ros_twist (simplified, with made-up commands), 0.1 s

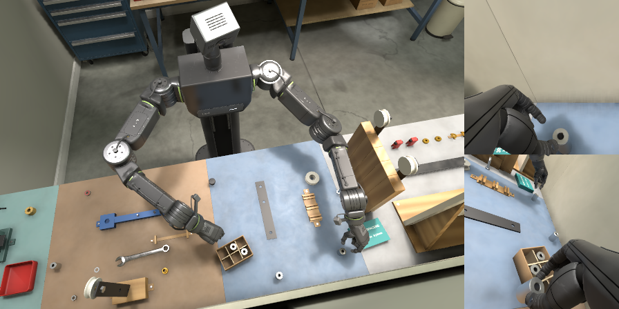R 604 -94 105, -4 6 -100, 59 81 3, 12, tips 13 22 104, 13 54 106, 6 37 55, -8 36 48, -18 35 44. L 730 371 71, 22 -30 -93, -82 -57 -1, 15, tips 13 -20 104, 12 -59 105, 6 -36 62, -8 -34 56, -18 -33 50. Base. Camera 828 -27 1098, -48 4 -88, 17 98 -5

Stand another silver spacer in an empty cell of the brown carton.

right_twist: {linear: {x: 0.083, y: 0.174, z: -0.022}, angular: {x: 0.00, y: 0.00, z: 0.27}}
right_gripper: {position: 0.000}
right_thumb: {thumb_x: 0.000, thumb_y: 0.000, thumb_z: 0.000}
right_index: {index_x: 0.000, index_y: 0.000, index_z: 0.000}
right_middle: {middle_x: 0.000, middle_y: 0.000, middle_z: 0.000}
right_ring: {ring_x: 0.000, ring_y: 0.000, ring_z: 0.000}
right_little: {little_x: 0.000, little_y: 0.000, little_z: 0.000}
left_twist: {linear: {x: -0.002, y: 0.004, z: -0.001}, angular: {x: 0.00, y: 0.00, z: 0.00}}
left_gripper: {position: 0.015}
left_thumb: {thumb_x: 0.000, thumb_y: 0.000, thumb_z: 0.000}
left_index: {index_x: 0.000, index_y: 0.000, index_z: 0.000}
left_middle: {middle_x: 0.000, middle_y: 0.000, middle_z: 0.000}
left_ring: {ring_x: 0.000, ring_y: 0.000, ring_z: 0.000}
left_little: {little_x: 0.000, little_y: 0.000, little_z: 0.000}
cmd_vel: {linear: {x: 0.000, y: 0.000}, angular: {z: 0.00}}
